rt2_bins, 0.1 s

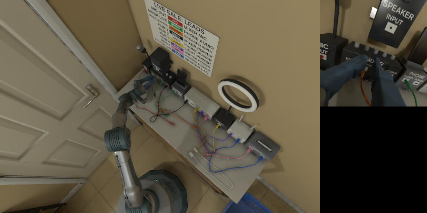R 765 290 939, 92 -35 -15, -34 -94 9, 16. Base. Camera 273 -178 2046, 27 28 -92, 45 -88 -14

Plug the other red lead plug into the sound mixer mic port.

0 113 115 134 134 126 108 209 128 128 128
